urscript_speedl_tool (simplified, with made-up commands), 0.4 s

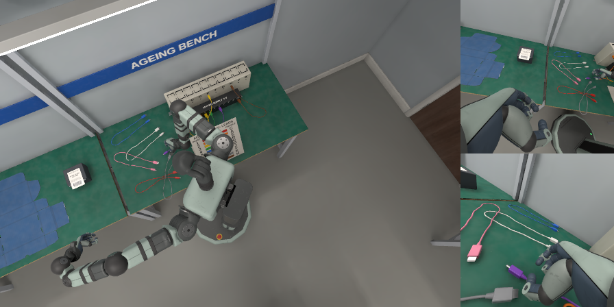R -367 1688 558, -34 90 -28, -63 0 78, 10, tips 14 23 91, 14 55 91, 6 37 62, -8 34 56. L -610 1378 5, 74 59 32, 67 -56 -49, 10, tips 14 -23 90, 15 -56 91, 5 -37 62, -9 -34 55. Base. Camera 2523, 2 95 30, 100 -2 0

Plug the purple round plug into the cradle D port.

right: speedl(in_tool([-0.010, 0.005, 0.040, -0.01, -0.32, -0.03]), a=5)
right: rq_move(237)
right: set_thumb([0.001, 0.008, -0.002])
right: set_index([0.000, -0.006, -0.001])
right: set_middle([0.000, 0.000, 0.000])
right: set_ring([0.000, 0.000, 0.000])
left: speedl(in_tool([0.000, 0.000, 0.000, 0.00, 0.00, 0.00]), a=5)
left: rq_move(222)
left: set_thumb([0.000, 0.000, 0.000])
left: set_index([0.000, 0.000, 0.000])
left: set_middle([0.000, 0.000, 0.000])
left: set_ring([0.000, 0.000, 0.000])
set_base([0.000, 0.000, 0.000])
